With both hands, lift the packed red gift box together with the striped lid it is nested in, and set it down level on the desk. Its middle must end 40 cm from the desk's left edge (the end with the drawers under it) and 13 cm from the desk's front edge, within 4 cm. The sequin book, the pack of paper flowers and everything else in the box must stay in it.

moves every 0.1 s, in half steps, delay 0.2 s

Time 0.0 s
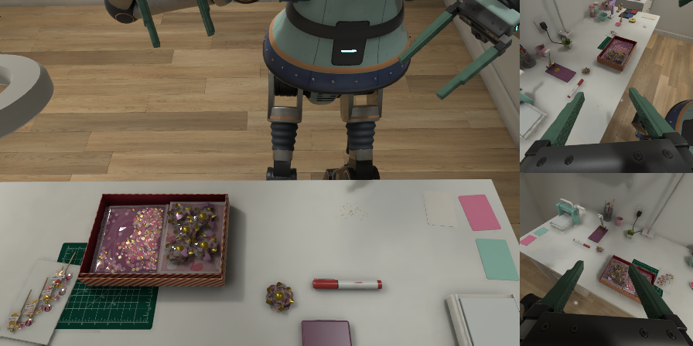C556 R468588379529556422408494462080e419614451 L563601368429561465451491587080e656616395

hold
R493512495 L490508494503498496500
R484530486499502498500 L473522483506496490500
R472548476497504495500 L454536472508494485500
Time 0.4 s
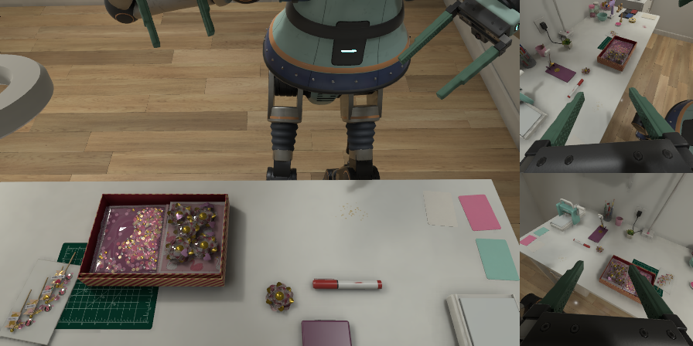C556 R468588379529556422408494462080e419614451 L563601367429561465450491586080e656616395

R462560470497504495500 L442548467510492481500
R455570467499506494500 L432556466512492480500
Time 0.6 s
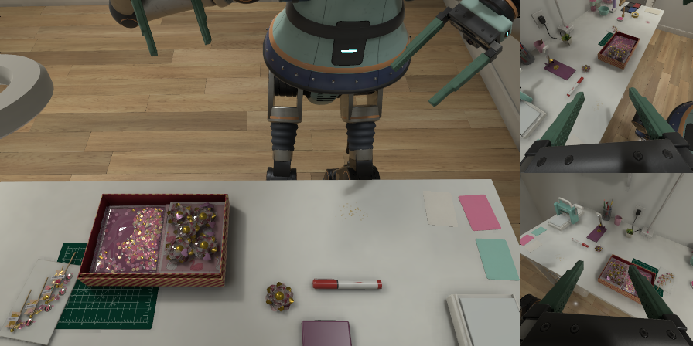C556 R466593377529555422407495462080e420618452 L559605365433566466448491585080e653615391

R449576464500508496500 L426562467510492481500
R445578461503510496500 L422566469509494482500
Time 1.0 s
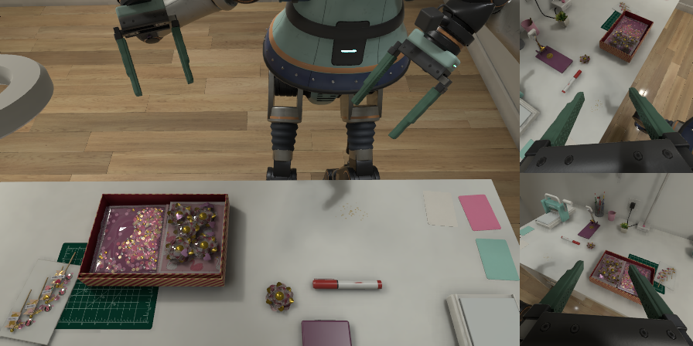C556 R455608369527553420406499467080e427633457 L544618357446578468442493581080e637613381

R440576459509512500460 L418568482503496492500
R439574458510514502464 L417570485500498496500
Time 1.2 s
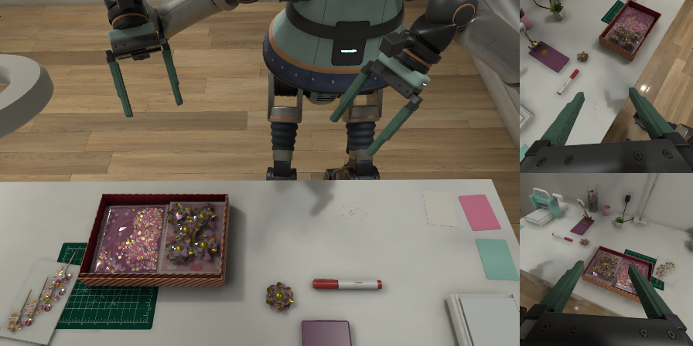C556 R449617364525555420405500470075e430636460 L535625354451581469440494580080e628613378

R436574457512514501500 L417572489497498499500
R435572458514514501500 L418572494495500503500
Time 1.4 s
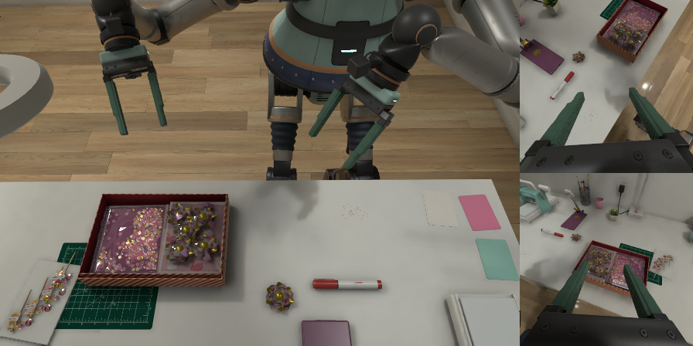C556 R442625359521558421403501475057e431637461 L527632353454583469439496579080e620614376

R435566458517514502500 L418568498494502506500
R432564457520516503500 L419568505491504509500
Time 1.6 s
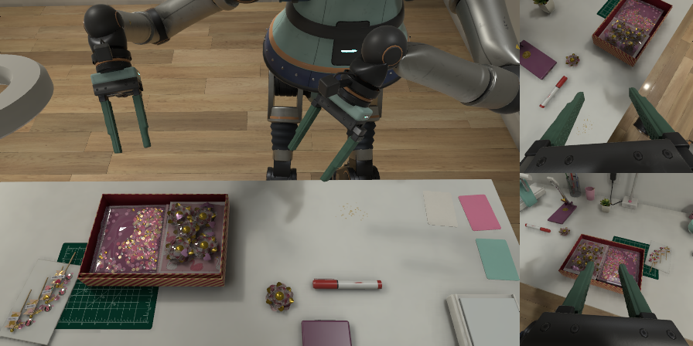C556 R435634355517562423402502480039e430637461 L517640351454583468439497579080e613617376

R432564457522516504500 L419570509489504513500
R433560459523516506500 L421568513488506515500
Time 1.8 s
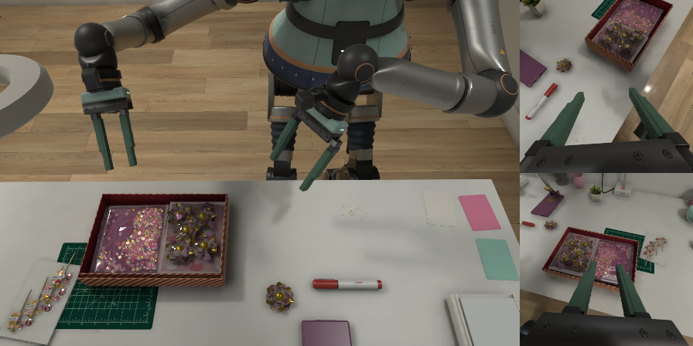C556 R428641350513567427401503485034e428634459 L508648351452581466440498580080e606620376

R438552460523514506500 L428562513486506516500
R446540467521514505500e472420451 L439552514487506514500
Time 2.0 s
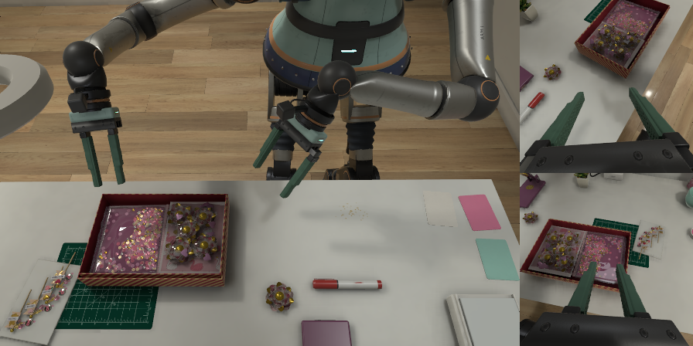C556 R420649345508573433400502491034e425629454 L499656353448577464441499581080e601625378

R458526477515512503500e483436459 L456536512490506512500
R473512487510508502500e493466474 L473522510
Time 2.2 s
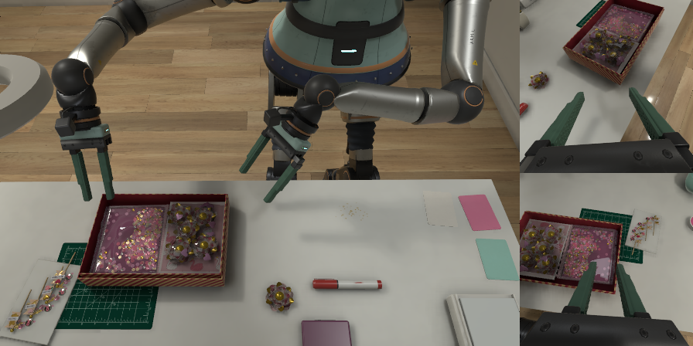C556 R414655341503580439400501496034e421621449 L492662354443572461443500582080e597630381

Re497484490 L489510506497502504500
hold
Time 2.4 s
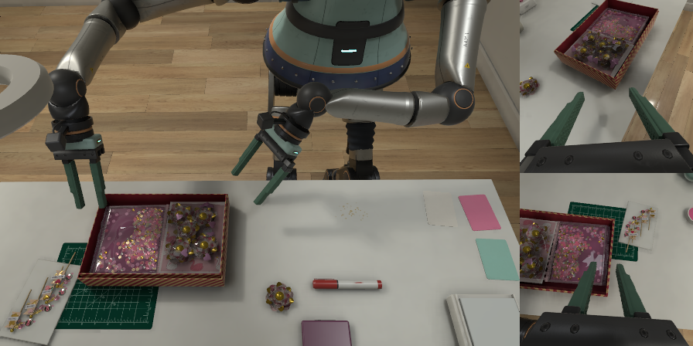C556 R410657339500583444400500500034e419614444 L488666355440569460445500583080e595633383

L502498499
hold
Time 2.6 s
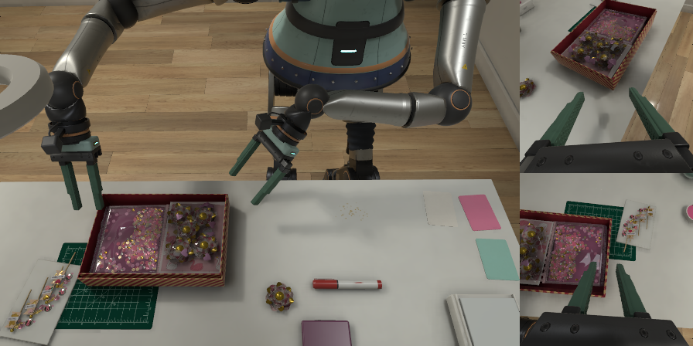C556 R409657339500583444400500501034e419612443 L487666356439568460445500584080e594634384

R497504490 L496504497
R497510477 L488512495
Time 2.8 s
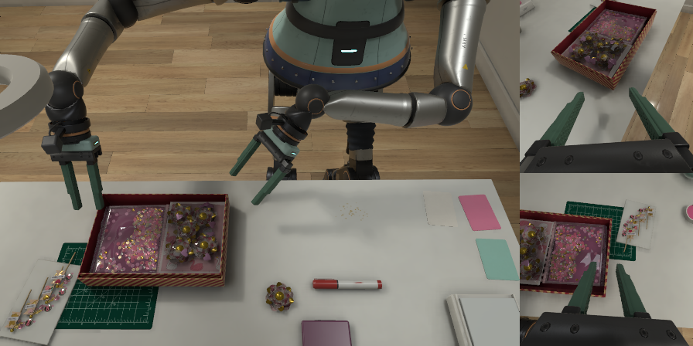C556 R409657338499583444400500501034e419612443 L487666356439568460445500584080e595634384

R497516465 L479520491
R497522456500502500500 L475524486
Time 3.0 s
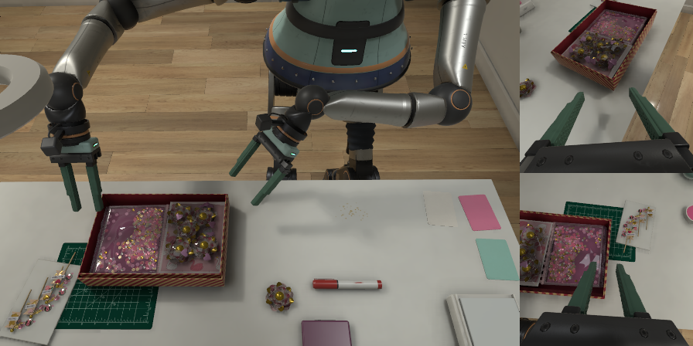C556 R409658337499583444400500501034e419613442 L486667355439568460445500584080e594634384

R497528452 L472526485501500502500
R498532454 L473528483
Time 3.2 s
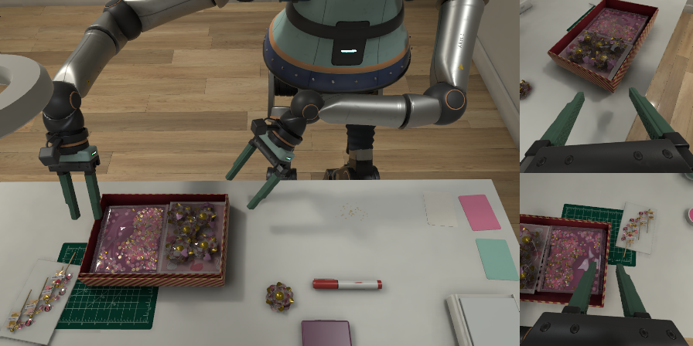C556 R408660333499583444400500501034e420617438 L484669354439568460445500584080e592634384

R500530462 L476526485
R501526468498500501500 L480520488
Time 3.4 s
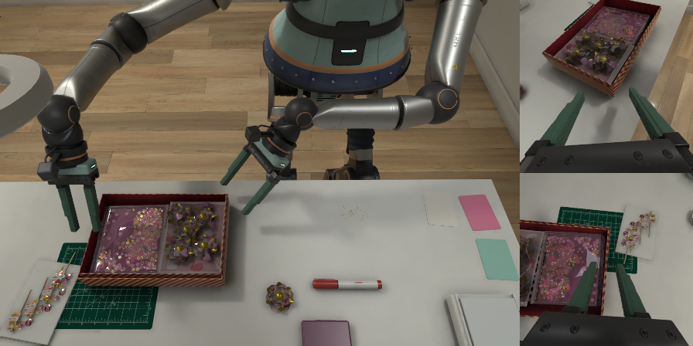C556 R408663328499583445400500502034e423621432 L480672352438568460445500584080e589635385

R500520475 L484514491
R501514484500500500466 L488510495500500500482
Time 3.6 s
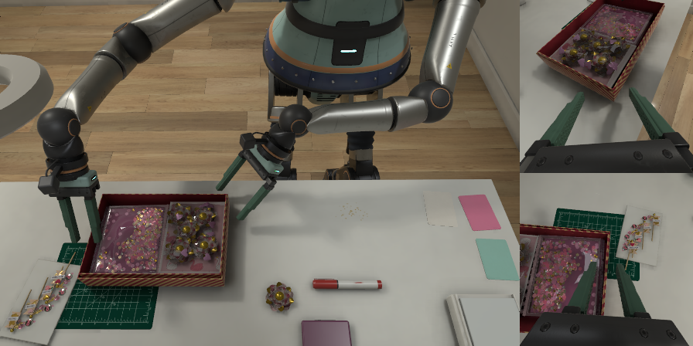C556 R408667324499583445400500502034e426624427 L478675350438568460445500584080e586635387

R503508492500500500500 L494506497
R504502498 L495502496
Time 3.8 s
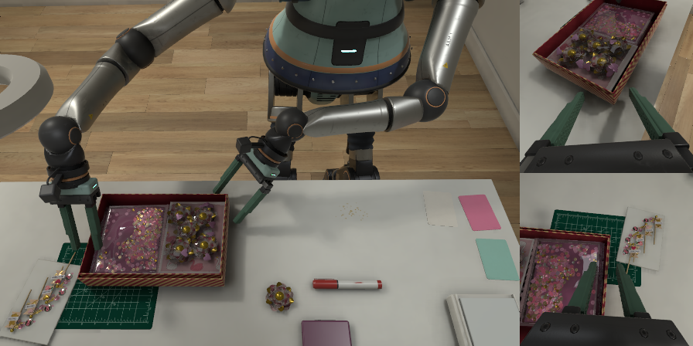C556 R408669321499583444400500502034e427626424 L476676349438568460445500584080e584635387

R504500500
hold
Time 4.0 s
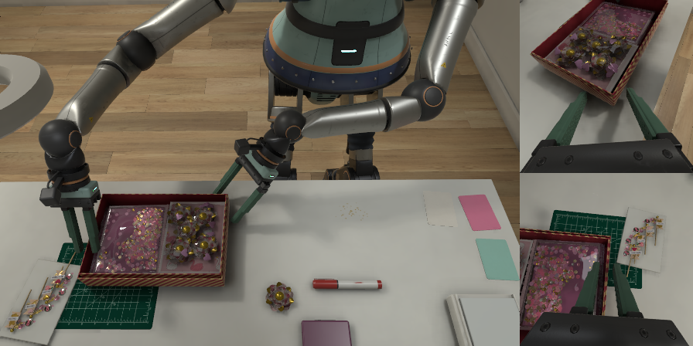C556 R408669321499583444400500502018e428626422 L476677349438568460445500584066e583635388

L500498500
hold
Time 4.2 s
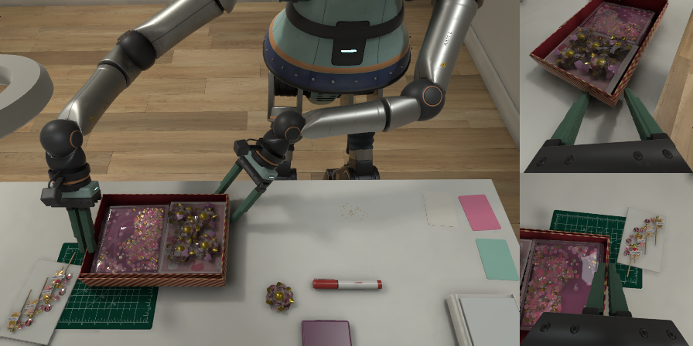C556 R408669321499583444400500502004e428626423 L475677349438568460445500584062e582634388

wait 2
L488500502500500500496
L480500504
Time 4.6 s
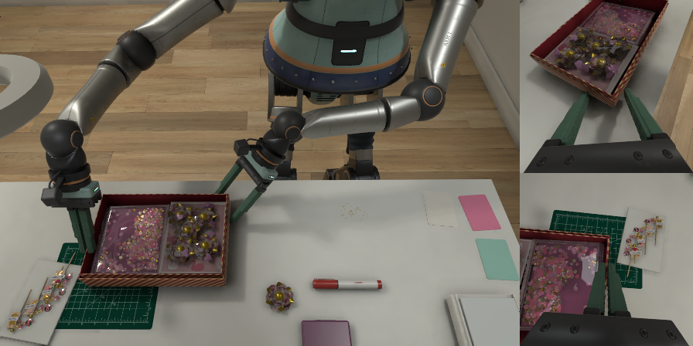C556 R408669320499583444400500502004e428626423 L476677349439568460445500584062e582634388

L480498504500502500496
L486498503501502502500
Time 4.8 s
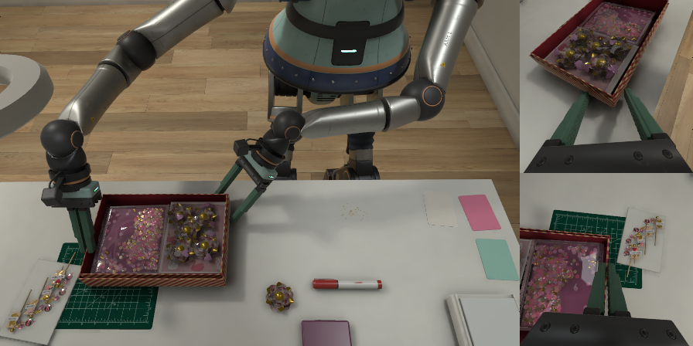C556 R408669321498583444400499502004e428626423 L475677349439568460445500583061e582634388

L488498504499502503496
L490498503499502503496
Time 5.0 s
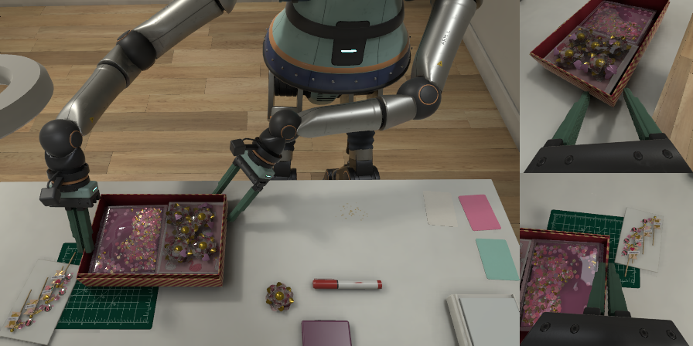C556 R407669321497583444400499503004e428626422 L474677349440569460444500583060e580634388

hold
L490498503499504503496
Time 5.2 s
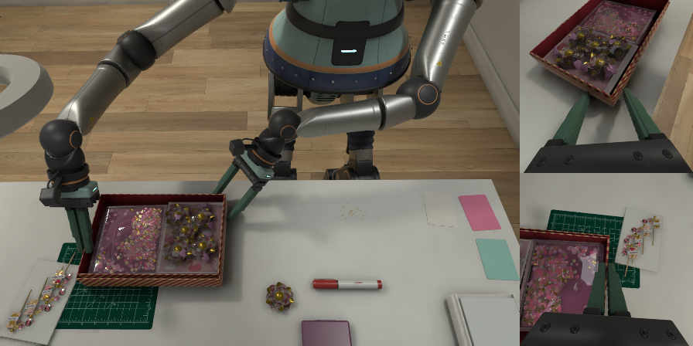C556 R407669321497583444400499503004e428626422 L474677349440569460444500583058e580634388

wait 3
R521500505 L490496503501502502505
R527498513 L490494507
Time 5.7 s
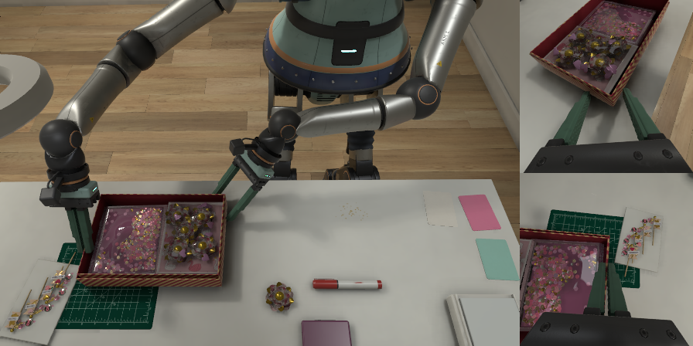C556 R407669321497583444400499503004e428626422 L474677349440569460444500583057e580634388

R530490518 L489484513
R526480520 L486470516497502504505
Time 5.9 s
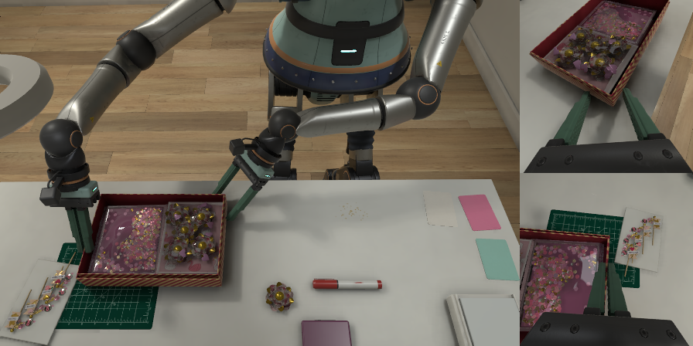C556 R407669321497583444400498503004e428626423 L474677349440569460444500583057e580634388

R522464520 L482448517497504506500
R522452520 L482432517
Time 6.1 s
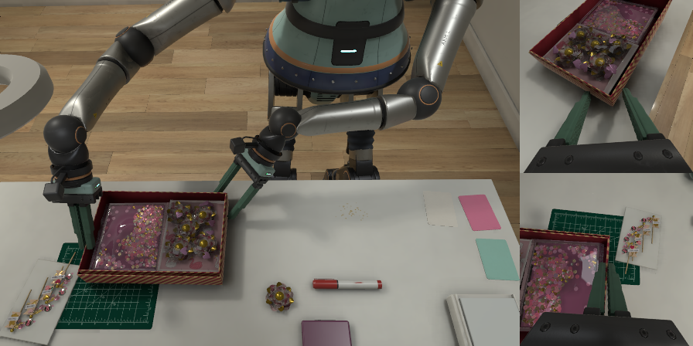C556 R408668322496582444400497503004e426625426 L475677351441570460444500583056e581634388

R523448517 L482426514e496470484
R523454513 L481432510e495462482
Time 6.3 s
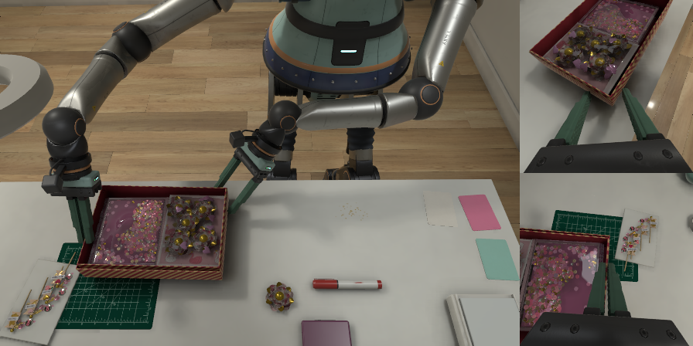C556 R408664324496583444400497504004e425623428 L475673352441570460444500583056e581633387

R522472507 L480454506e493470488
hold
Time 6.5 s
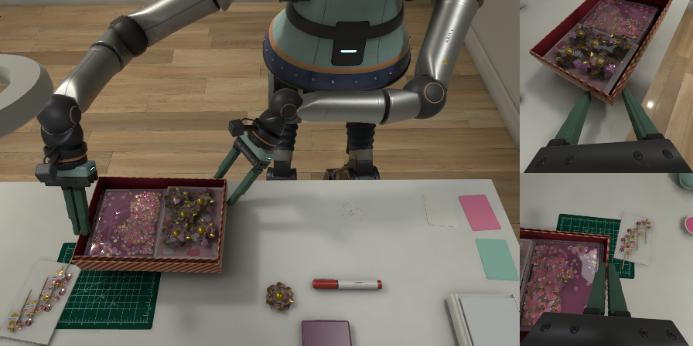C556 R408658326496583444400497504004e424621429 L475666354441570460444500583055e581630385

hold
hold
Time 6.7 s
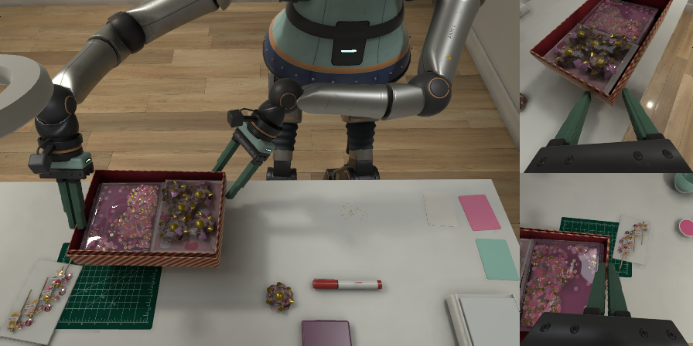C556 R408654327496583444400497504004e423619429 L475662355441570460444500583055e581627384

L482488500
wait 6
R539504502 L498488501
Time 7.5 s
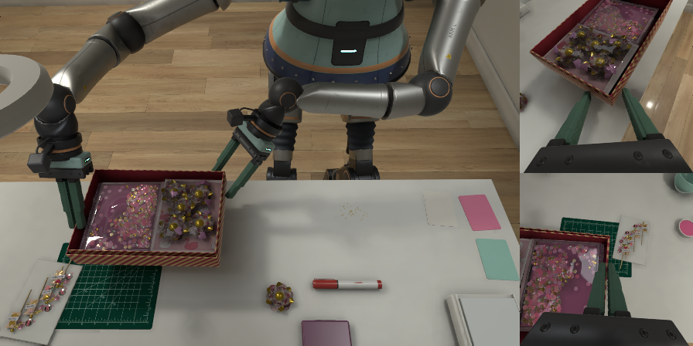C556 R408654327496583444400497504004e423619429 L475662355441570460444500583055e582626384

R558504503 L517488502
R579502504 L539488502
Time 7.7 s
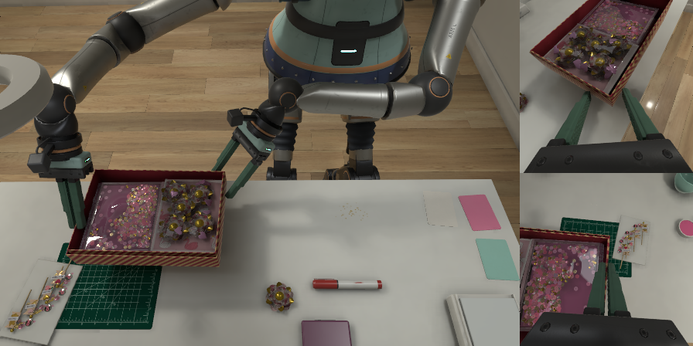C556 R409654327496583444400498504004e423619429 L475662355441570460444500583055e582626384

R595502504 L554488503
R612502506 L572490503
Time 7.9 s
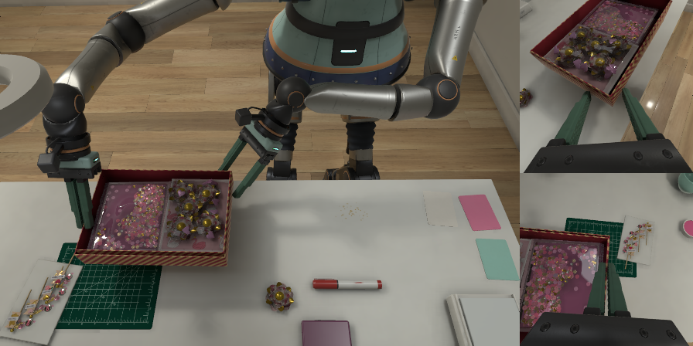C556 R413654327496583444400497504004e423619430 L480662355441570460444500583056e585627383

R624502507 L582490502497504506500
R630502506 L590490502
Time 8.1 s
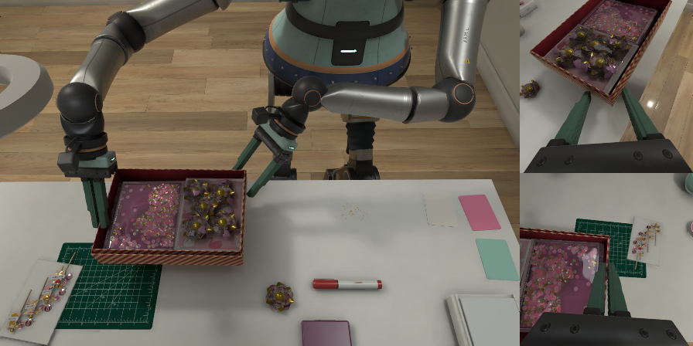C556 R422654327496583444400497504004e423620430 L489662355441570460444500583056e593629381

R629502504e520532474 L588490503
R628502507e526538468 L588492503e599496511
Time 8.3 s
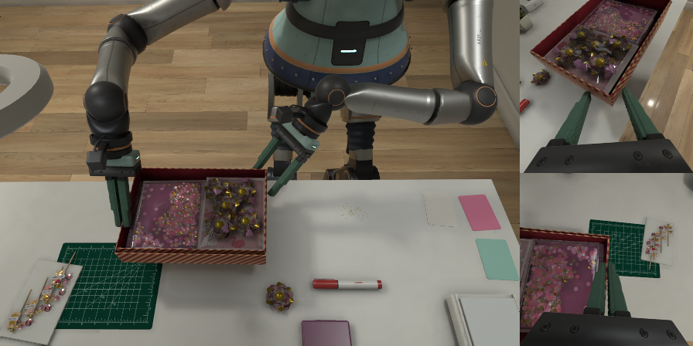C556 R433654327495583444400497504004e423621430 L500662356441570460444500583056e604630380

R628500507 L588492503e600492517
R628500507 L588492503e597490526
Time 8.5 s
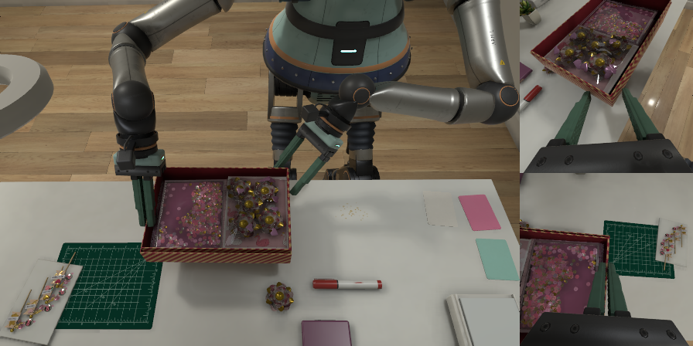C556 R445654327496583444400497504004e425624427 L512662356441570460444500583056e615631381

R630500506 L590492502e597486535
R629500509 L590492502496504505500e598482543
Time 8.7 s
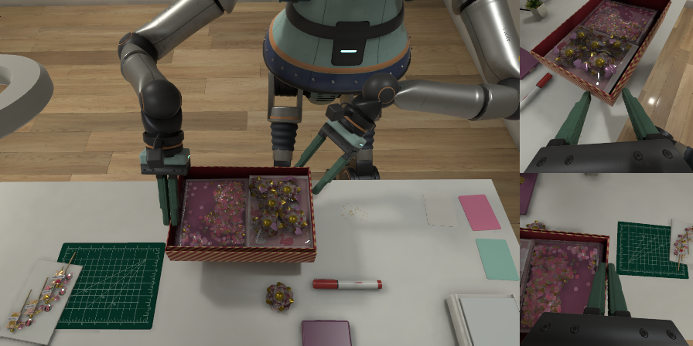C556 R456654328496583444400497504004e428628423 L523662357441570460444500583056e627630383

R629500509 L590492502e595478552
R629502509 L590494502e592472558
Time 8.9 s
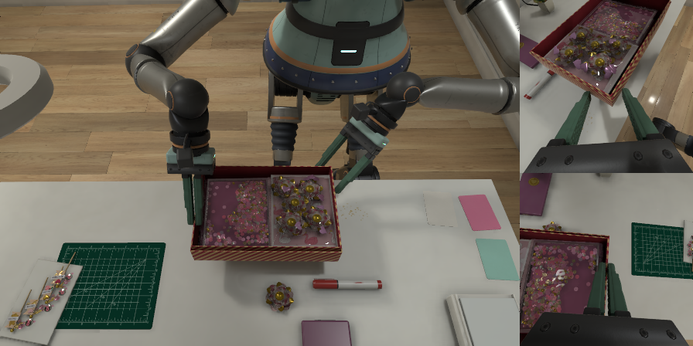C556 R468654328496583444400498504004e433631418 L535662357441570460444499583055e638628387

R626504508502494495500 L588498503e586468565
R617518508 L578512502
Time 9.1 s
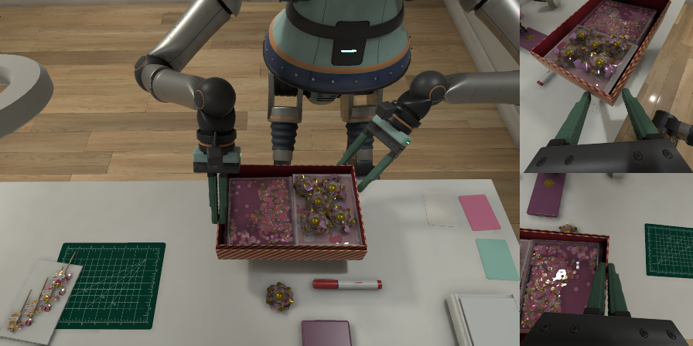C556 R480654328496583444400498504004e438634412 L546662357441570460443499582055e649625393

R599532509e546518471 L562526501
R577546509e525510487 L539538502
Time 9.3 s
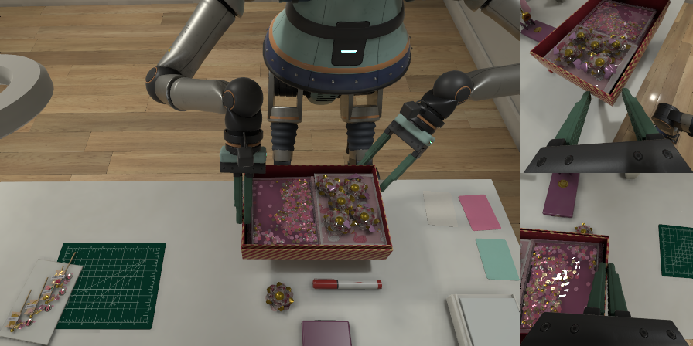C556 R491655328496583444400497503004e445637406 L557663358441570460443499582055e659621401

R554552508e513512500 L516544501
R535548506 L498540501
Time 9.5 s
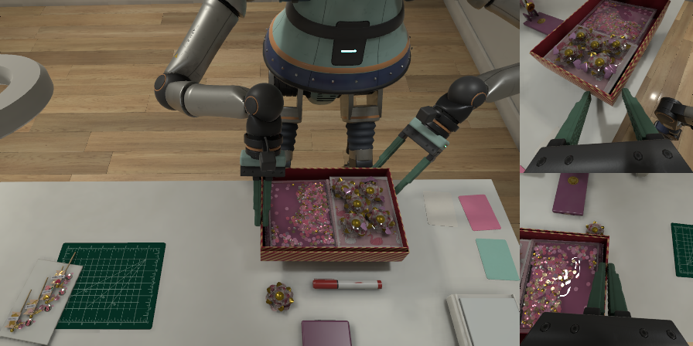C556 R499660329496583444400497503004e449639403 L565667358441570460443499582055e666619408

R524536508 L488528499
R520524508 L484518499
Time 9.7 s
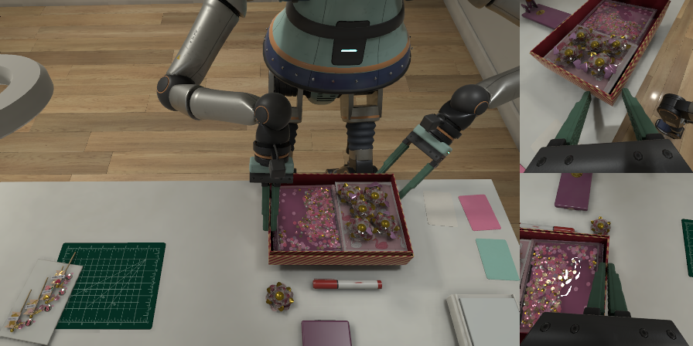C556 R502666329496583444400498503004e451640403 L568673358441570460443499582055e668620411

R520516508 L482508500
L484500499497504504505
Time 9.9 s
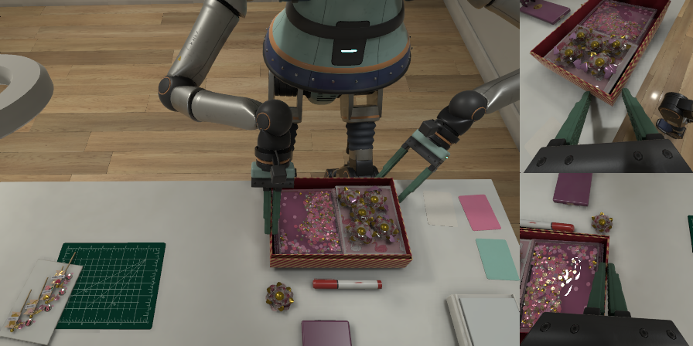C556 R502669329497583444400498503004e451641404 L568677358441570460443499582055e668621412

L484500499
R522500507 L484500499499504503500
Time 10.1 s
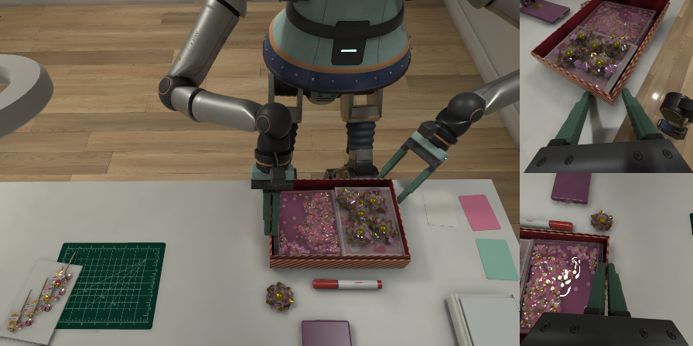C556 R502670329497583444400498503004e451642405 L568677358440569459443500582055e667622412

hold
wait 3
R519498506500496496530 L484500499499504503525
